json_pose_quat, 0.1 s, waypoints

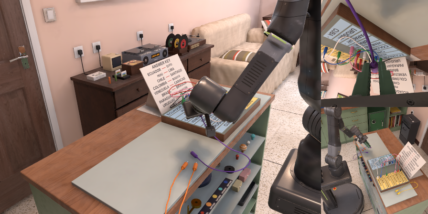R 434 79 155, 44 -65 -62, 70 68 -21, 12. Base. Camera 37 799 562, 56 -71 -43, -80 -60 -4
{"arm": {"position": [0.434, 0.079, 0.155], "rotation": [0.354, 0.309, 0.845, -0.256], "gripper": 0.012}, "base": [0.000, 0.000, 0.000]}

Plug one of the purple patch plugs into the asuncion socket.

{"arm": {"position": [0.465, 0.075, 0.175], "rotation": [0.235, 0.413, 0.839, -0.266], "gripper": 0.000}}
